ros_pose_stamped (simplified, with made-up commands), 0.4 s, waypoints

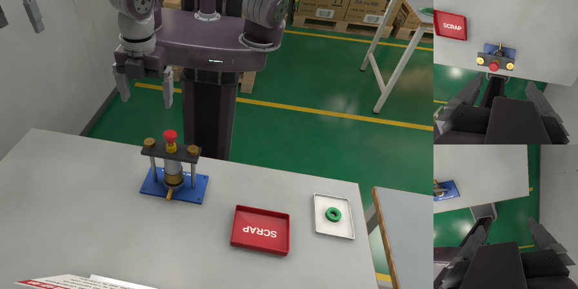R 280 -430 1247, 0 0 -100, 0 -100 0, 94. L 412 -47 1176, 0 0 -100, 0 -100 0, 94. Base. Camera 933 195 1596, -69 -9 -71, -18 98 5
right_pose: {position: {x: 0.2798, y: -0.4299, z: 1.2471}, orientation: {x: -1.000, y: 0.000, z: 0.001, w: 0.001}}
right_gripper: {position: 0.0940}
left_pose: {position: {x: 0.4115, y: -0.0474, z: 1.1763}, orientation: {x: -1.000, y: 0.000, z: 0.001, w: 0.001}}
left_gripper: {position: 0.0940}
base: {forward: 0.0000, left: 0.0000, turn_left: 0.000}

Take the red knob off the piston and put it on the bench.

right_pose: {position: {x: 0.2878, y: -0.4181, z: 1.2355}, orientation: {x: -1.000, y: 0.000, z: 0.000, w: 0.000}}
right_gripper: {position: 0.0540}
left_pose: {position: {x: 0.4090, y: -0.0414, z: 1.1638}, orientation: {x: -1.000, y: 0.031, z: 0.001, w: 0.001}}
left_gripper: {position: 0.0560}
base: {forward: 0.0003, left: 0.0002, turn_left: 0.000}
